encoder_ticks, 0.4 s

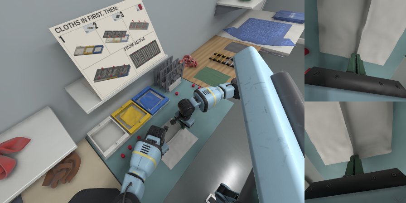R joints 99 34 -89 98 77 -84 -23, 496 -151 29, -1 0 -100, 100 -5 0, 2. L joints 103 20 -95 88 81 -82 -23, 506 68 29, -1 1 -100, -100 4 1, 2. Torso joints 435. Base. Camera 281 257 821, 50 -42 -76, -72 -69 -9
3171,2434,1031,3160,2925,1089,1787,2,3220,2278,970,3051,2966,1114,1783,2,435,0,0,2048

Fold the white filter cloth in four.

3215,2442,1066,3189,2973,1029,1798,1,3263,2292,1006,3090,3003,1060,1794,1,435,0,0,2048
